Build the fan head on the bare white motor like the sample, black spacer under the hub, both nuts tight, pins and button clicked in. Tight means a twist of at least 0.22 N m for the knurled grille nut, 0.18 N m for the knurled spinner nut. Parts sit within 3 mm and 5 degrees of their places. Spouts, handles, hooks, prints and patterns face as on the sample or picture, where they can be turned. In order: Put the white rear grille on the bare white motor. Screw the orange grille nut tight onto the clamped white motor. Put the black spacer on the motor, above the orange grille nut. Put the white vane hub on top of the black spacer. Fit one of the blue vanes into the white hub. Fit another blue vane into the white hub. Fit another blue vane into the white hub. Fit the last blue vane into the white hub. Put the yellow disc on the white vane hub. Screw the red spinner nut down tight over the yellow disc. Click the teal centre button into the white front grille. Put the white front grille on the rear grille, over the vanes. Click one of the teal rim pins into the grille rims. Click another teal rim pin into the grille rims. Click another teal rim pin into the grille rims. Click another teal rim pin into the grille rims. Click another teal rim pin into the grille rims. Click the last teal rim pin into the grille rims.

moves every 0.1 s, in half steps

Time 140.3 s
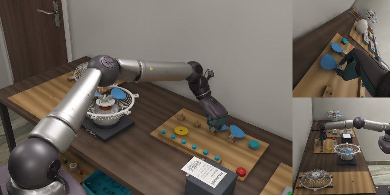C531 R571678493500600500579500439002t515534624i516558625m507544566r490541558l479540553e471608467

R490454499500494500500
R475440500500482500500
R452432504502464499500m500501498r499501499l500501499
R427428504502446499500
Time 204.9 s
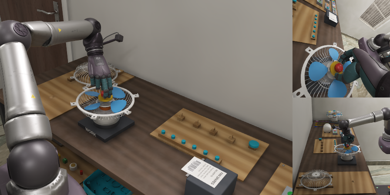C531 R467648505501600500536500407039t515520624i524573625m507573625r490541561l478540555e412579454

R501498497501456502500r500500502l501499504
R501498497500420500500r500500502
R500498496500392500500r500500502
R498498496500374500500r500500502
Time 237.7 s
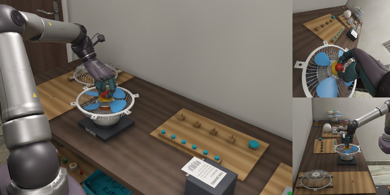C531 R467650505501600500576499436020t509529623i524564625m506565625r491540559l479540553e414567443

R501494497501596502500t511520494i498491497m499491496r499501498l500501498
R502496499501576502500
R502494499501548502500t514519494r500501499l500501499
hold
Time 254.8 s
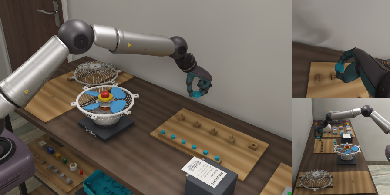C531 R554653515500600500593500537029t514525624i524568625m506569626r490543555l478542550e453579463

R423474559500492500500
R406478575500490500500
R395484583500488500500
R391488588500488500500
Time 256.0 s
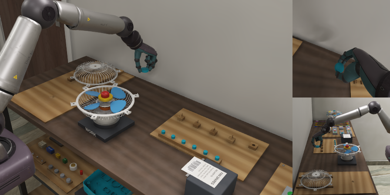C531 R503648556500600500582500557029t515525624i524568625m506569626r490543555l478542550e426566476

R388504587500484500500
R389506589500484500500
R391506588500484500500
R391508588500486500500
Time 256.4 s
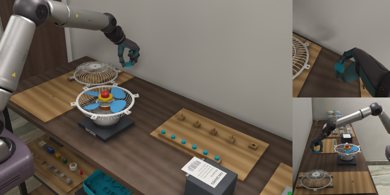C531 R482649573500600500576500565029t515525624i524568625m506569626r490543555l478542550e418567481

R392510585500486500500
R392512585501486502500
R393514587503486501500
R393518587503486501500
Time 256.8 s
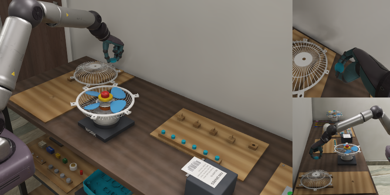C531 R466651585500600500571500570029t515525624i524568625m506569626r490543555l478542550e411571488

R395522583500486500500
R399526578500488500500
R414532568500490500500
R428536556502492499500
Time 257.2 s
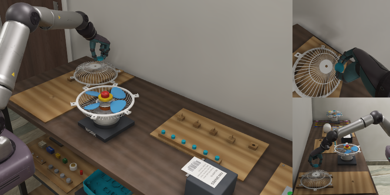C531 R448656600500600499565500576029t515525624i524568625m506569626r490543555l478542550e405578496

R450536537502494499500
R469532522
R484522509501498502500
hold
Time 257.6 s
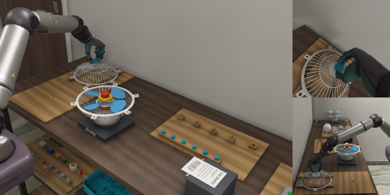C531 R442662604500600500564500577029t515525624i524568625m506569626r490543555l478542550e403583500

hold
R501498497
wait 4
R502496495
R503496494
hold
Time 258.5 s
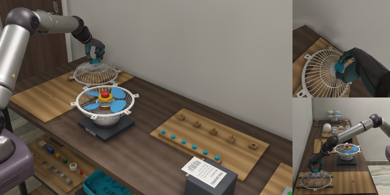C531 R442662604500600500564500577029t515525624i524568625m506569626r490543555l478542550e403583499

R503498496
hold
hold
R501506497
R501514497499498498500
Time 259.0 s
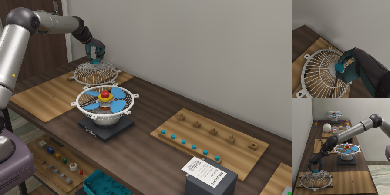C531 R443662604500600500564500577029t515525624i524568625m506569626r490543555l478542550e403583499

R501520497
R501518497
R501516497
R501512497
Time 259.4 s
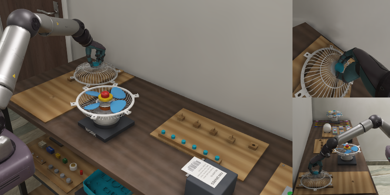C531 R443666604501600499563500578029t515525624i524568625m506569626r490543555l478542550e403585500

hold
hold
hold
hold
Rt500504499i500498499m500497499
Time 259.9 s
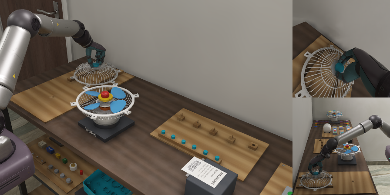C531 R443666604501600499563500578029t515525624i524568625m506569625r490543555l478542550e403585501

Rt500499500i500499500m500499500
R501490497t500499500i500502500m500502500
R501478497
R501474497m500501500
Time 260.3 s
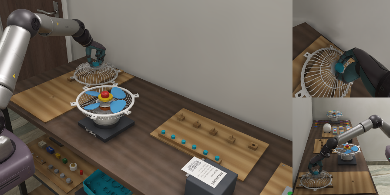C531 R443665604501600500563500578032t515523624i524570625m506570626r490543555l478542550e403585500

R501480497
hold
Rm500501500r500499502l500499501
Rr500498506l501498505
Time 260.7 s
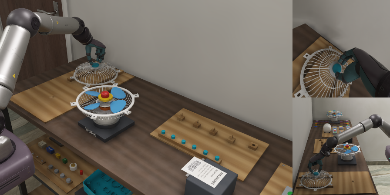C531 R443663604500600500563500578032t515523624i524570625m506571626r490542557l478541551e403584500

Rt500499500r500499504l501499504
Rt500505500i500495500m500494499r500499508l501499507
Rt500509500i500490500
Rt500506500i500496500m500495500
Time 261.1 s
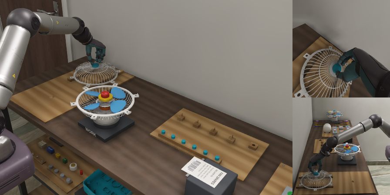C531 R443663604501600500563500578020t515529624i524564625m506566625r490540565l478539559e403584500

Rt500503500i500495500m500496500
Rt500502500m500496500
Rt501504499i500497499m500498499
Rt502522493i498489497m500490496r500500498l500500498
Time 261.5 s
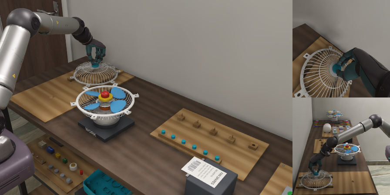C531 R443663604501600500563500578014t515532624i524561625m506562625r490541566l478539559e403584500

Rt501507498i499496499m500497499r500499500l501500500
Rt502517493i499491497m500491497r500500498l501500498
Rt499489504i501506502m500504503r500500501l500500501
hold
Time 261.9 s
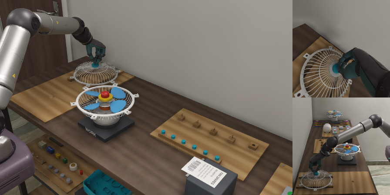C531 R443663604501600499563500578002t516541622i523557624m506557624r490540565l479539558e403584500

hold
R500500496r500500501
R500504496
R501508497
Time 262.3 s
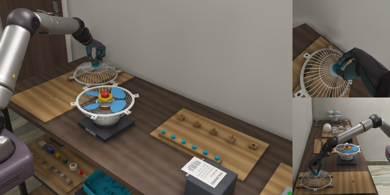C531 R443664604501600500563500578013t515533624i524561626m506561626r490540566l478539559e403584500

R501514497
R501520497
R500528496
R500536496
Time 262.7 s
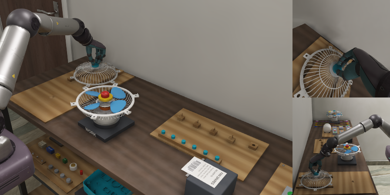C531 R443664604501600501563499578013t515532625i523560625m506559625r490540566l478539559e403584500

R500544496498500501500m500502500
R500552496
R500558496m501503501
R500566496t501502500m500501501
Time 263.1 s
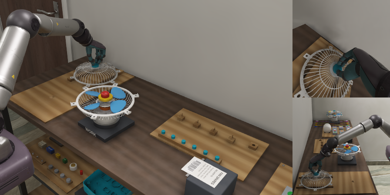C531 R443664605501600502563498578014t514531624i523560625m506561625r490540566l478539559e404585501

R500568496i501502501
Rt501503500
Rt502503500
Rm501500501
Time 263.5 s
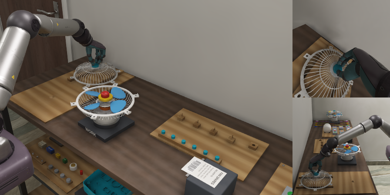C531 R443664605500600502563499578015t514531624i524561626m506561625r490540566l478539559e404586501

Rt503504500i500499499
Rt502503500i500498499
R499548494t502502500i500500499m500502501
R499516494t502498500i500505500m500505501
R499500494t501493501i500509501m500509501
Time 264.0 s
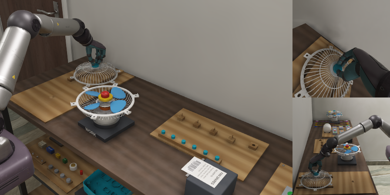C531 R443665604500600500563500578016t514532623i524563625m506562624r490540566l478539559e404586501

R500496496t501491501i500509500m500509501
Rt501489501i500506500m500510502
Rt500495500m500509502
R500500496m500502500
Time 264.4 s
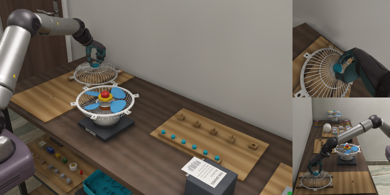C531 R443664604500600499563500578035t515522624i524571625m506573626r490540566l478539559e403585500

R500514496m500499500
R500520496
R501516497t500501500m500499500
R501506497
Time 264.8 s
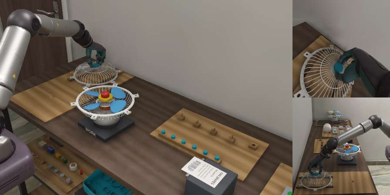C531 R443666604501600500563500578034t515522624i524571625m506572625r490540566l478539559e403585501

hold
hold
Ri500496500m500495500
R500502496
Rt500501500i500495500m500495500
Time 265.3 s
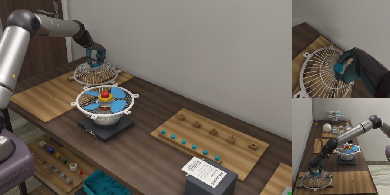C531 R443666604501600500563499578033t515521625i524569625m506568625r490540566l478539559e403585501

Ri500495500m500495500
Ri500495500m500495500
Ri499494500m500499500
Ri499494500m500501500
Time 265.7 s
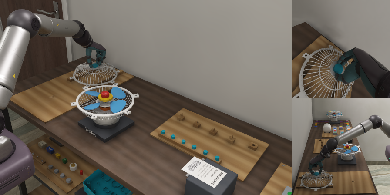C531 R443666604501600500563499578031t514519625i524565626m506565626r490540566l478539559e403585501

Ri499493500
R499500498t501508499i499497499m500496499
R498496496t501513498i499495498m500494498r500500498l501500498
R498488496t501514497m500494498r500500497
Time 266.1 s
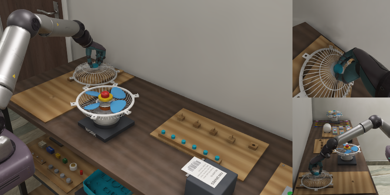C531 R443666604501600500563500578028t514520625i524563626m506563625r490540566l478539559e403585501

R501478497t501515497i499493498m500494498r500500497l501500497
R501474497t501515497i499492498r500500497
R501480497t501516497i499491497m499493497r500500497l500500498
Rt502517496m499492497r500500497l500501498
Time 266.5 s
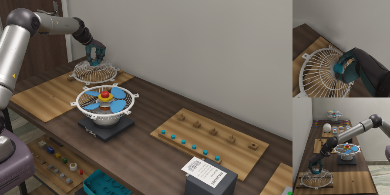C531 R443663604500600500563500578027t514521625i524564626m506563625r490540562l479539556e403584500

R501494497t502518496i499490497l500501498
Rt502520496m500492497r500501498l500501498
hold
Rt503522494i498489496m500490496r500501498l500501498
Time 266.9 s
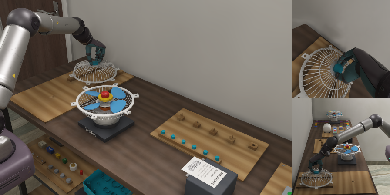C531 R443663604500600500563500578026t514522625i525563626m506563625r490541559l478541553e403584500

hold
R501494497
R501480497i497488496r500501498l500501499
R500460496
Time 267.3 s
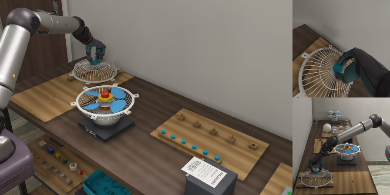C531 R443662604500600500563500578026t515522624i525563625m507563625r490541557l478542552e403583500

R502436487
R504420475
R510412456500502500500
R514412435
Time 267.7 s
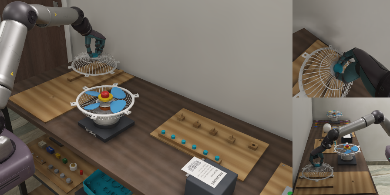C531 R444651601500600500563500578026t515522624i524563625m507563625r490542556l478542551e403577495

R519420419500504500500
R522430408
R523440401
R523448396500502500500
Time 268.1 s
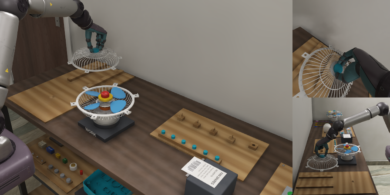C531 R448638585501600500564500576026t515522624i524563625m507563625r490542556l478542551e403564483

R523454393
R524460391499504498500
R526464390
R526468390499504498500
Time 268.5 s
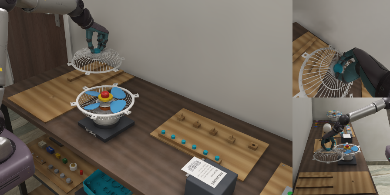C531 R452632568501600500566499575026t515522624i524563625m507563625r490542556l478542551e401554469

R527472387
R527476387498504501500
R526480385
R526482385498504501500
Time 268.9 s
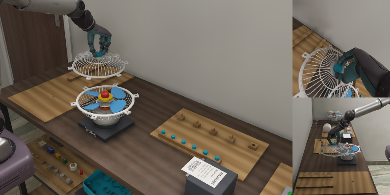C531 R457628549501600500567500574026t515522624i524563625m507563625r490542556l478542551e400548455

R526484385
R526486385500502500500
R526490385500502500500
R526494385499504498500
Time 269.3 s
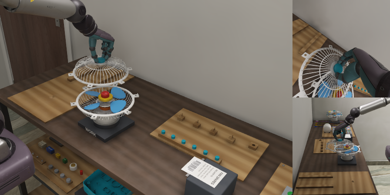C531 R461626533501600500568499573026t515522624i524563625m507563625r490542556l478542551e398544441

R527498387
R526502390
R524506398500502500500
R520512411
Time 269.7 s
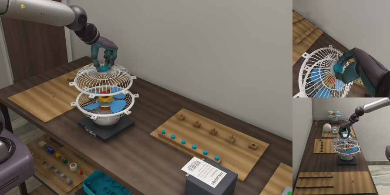C531 R466627513502600500569499572026t515522624i524563625m507563625r490542556l478542551e394543431

R515518432
R511520453
R504514475
R502508487
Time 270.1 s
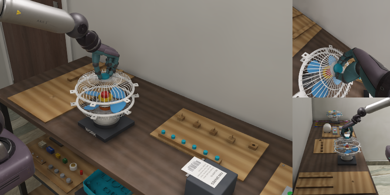C531 R468630506502600500570499572026t515522624i524563625m507563625r490542556l478542551e392543427

hold
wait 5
R500500500
hold
hold
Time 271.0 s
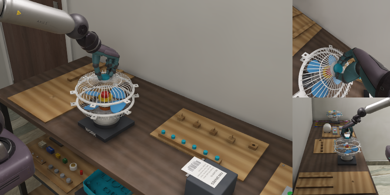C531 R468630506502600499570499572026t515522624i524563625m507563625r490542556l478542551e392543428

R499498498i498489497r499501499
hold
hold
hold
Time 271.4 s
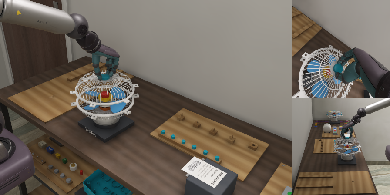C531 R468630506502600499570499572026t515522624i524564626m507563625r489543556l478542551e392543428

R498514496
R496530497501496497500
R496540497
R498538496
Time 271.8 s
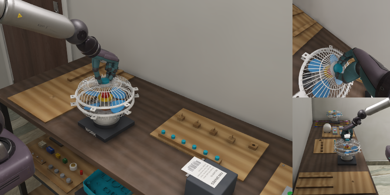C531 R468635506503600500569498573026t515522624i524564626m507563625r489543556l478542551e393543429

R498532496
R499524498
R499514498t501521494m499489495
hold
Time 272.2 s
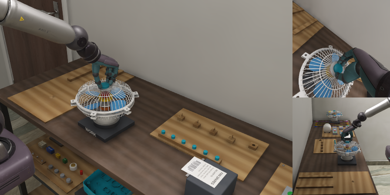C531 R468639505503600500568498573026t515522624i524564626m506563625r489543556l478542551e394543431

hold
hold
R501500497503500501500
R502502499
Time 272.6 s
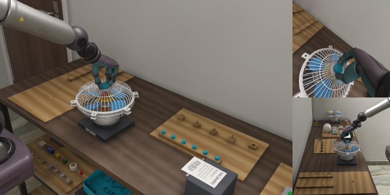C531 R468639505503600500568498573026t514522624i524564626m506563625r489543556l478542551e394543431

R502504499
R502508499
R499508498
R499508498501500502500
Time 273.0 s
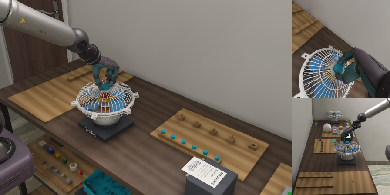C531 R468641506503600501568498573026t514522624i524563626m506563625r489543556l478542551e395543432

hold
hold
R499504498500500500500
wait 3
R496502497
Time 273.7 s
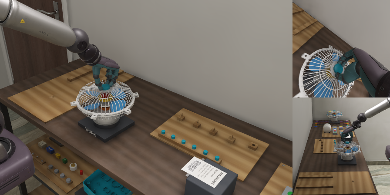C531 R468641506503600501569497573026t514522624i524563626m506562625r489543556l478542551e395543432

R496500497
R495500496
hold
R495500496
hold
R498502496
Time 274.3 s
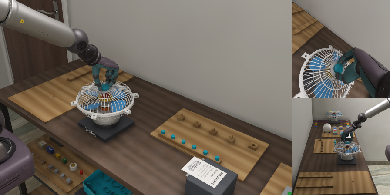C531 R467641505503600501569497573026t514522624i524564626m506563625r489543556l478542551e395543432

R499502498
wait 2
R499500498t502516497i499491497m500492497
Rt501505499i500497499m500497499
R501500497t500499500i500501500m500501500
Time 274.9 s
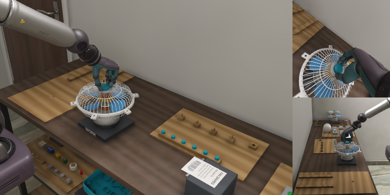C531 R468641505502600501568498573027t514521624i524564626m506563625r489543556l478542551e395543432

Rt500497500i499503500m500503500
Rt500495500i499505500m500505500
Rt500491500i500514499m500513500r500499504l501498503
Rt501492500i500511499m500511500r500499503l501497504
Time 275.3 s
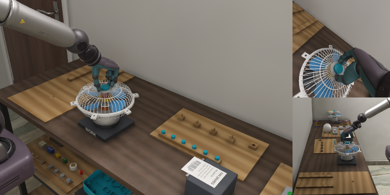C531 R468641505502600501568498573044t514514624i523574625m506573625r490542558l478541553e395543432

Rt501500500m500506500r500498506l500499503
Rt501504500i500501500l501498503
R499494498i500499500l501498503
R499484498r500500502l501499503
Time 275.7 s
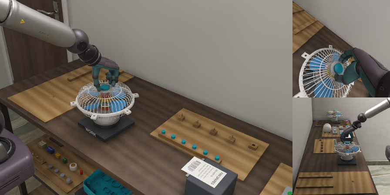C531 R468641505502600501568498573045t515517624i523577625m506576625r490540563l479538557e395543432

R499480498r500500502
Rr500500502
Rr500500502l500500501
Rl500500501
hold
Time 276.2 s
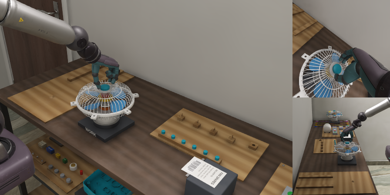C531 R468639505502600501568498573045t515517624i523577625m506576625r490540566l478539559e394543431

hold
Ri500501501m500499500
Rt500493501i499508502m499491497
Rt500483501i496518501m499475479
Rt500476499i494524498m500470459
Rt500478498i494519497m501480461
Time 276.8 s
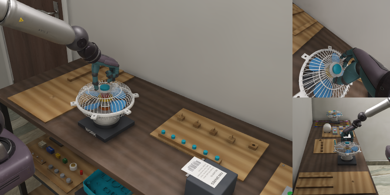C531 R468639505502600501568498573057t515501625i520596626m505550602r490540566l478539559e394543431

Ri496510497m501493476
Rm501499489
hold
Rm500500497
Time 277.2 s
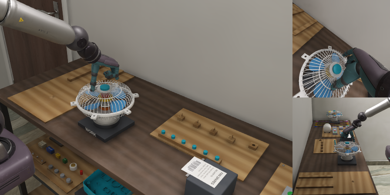C531 R468639505502600501568498573072t515487623i516605623m506543576r490540566l478539559e394543431

hold
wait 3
R507484496t500515502i499484502
R517470493t500517502i499481502
R540462485t500514501i500484501
